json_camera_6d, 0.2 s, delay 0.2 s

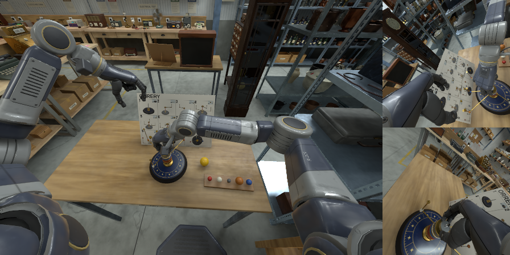R -122 104 581, 0 69 73, -91 -31 29, 20, tips 13 28 124, 24 62 125, 6 65 125, -10 43 56, -22 41 51. L -221 -103 486, -1 69 73, -80 44 -42, 58, tips 15 -10 125, 24 -83 125, 6 -84 126, -10 -40 66, -21 -39 60. Base. Camera 1483, 0 -69 -72
{"right": {"position": [-0.122, 0.104, 0.581], "rotation": [-0.423, 0.656, -0.625, -0.906, -0.309, 0.289], "gripper": 0.020, "thumb": [0.013, 0.028, 0.124], "index": [0.024, 0.062, 0.125], "middle": [0.006, 0.065, 0.125], "ring": [-0.010, 0.043, 0.056], "little": [-0.022, 0.041, 0.051]}, "left": {"position": [-0.221, -0.103, 0.486], "rotation": [0.605, 0.582, -0.543, -0.796, 0.436, -0.421], "gripper": 0.058, "thumb": [0.015, -0.010, 0.125], "index": [0.024, -0.083, 0.125], "middle": [0.006, -0.084, 0.126], "ring": [-0.010, -0.040, 0.066], "little": [-0.021, -0.039, 0.060]}, "base": [0.000, 0.000, 0.000]}

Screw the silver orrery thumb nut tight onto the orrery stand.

{"right": {"position": [-0.122, 0.101, 0.580], "rotation": [-0.432, 0.654, -0.620, -0.902, -0.316, 0.295], "gripper": 0.015, "thumb": [0.013, 0.027, 0.124], "index": [0.024, 0.063, 0.125], "middle": [0.006, 0.066, 0.125], "ring": [-0.011, 0.043, 0.056], "little": [-0.021, 0.041, 0.052]}, "left": {"position": [-0.221, -0.104, 0.486], "rotation": [0.605, 0.581, -0.544, -0.796, 0.435, -0.421], "gripper": 0.045, "thumb": [0.015, -0.016, 0.125], "index": [0.024, -0.078, 0.125], "middle": [0.006, -0.077, 0.126], "ring": [-0.010, -0.040, 0.066], "little": [-0.021, -0.039, 0.060]}, "base": [0.000, 0.000, 0.000]}
